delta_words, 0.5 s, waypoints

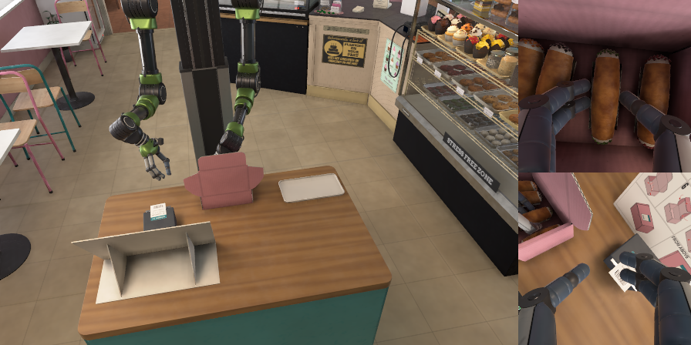R -420 930 1201, 45 76 -47, -36 -33 -88, 36, tips 0 -27 146, 12 26 147, -12 26 146. L -213 1098 1267, 6 94 -33, -99 0 -16, 34, tips 0 27 145, 12 -25 147, -12 -24 146. Base. Camera 1123, -3 62 79, 100 4 0

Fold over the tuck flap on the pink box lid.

R right 1 up 2 away 1 tipaway 0 open 1t500500500i500500500m500500500 L right 1 up 76 away 1 tipaway 0 open 3t500500500i500499500m500497500 B500500500
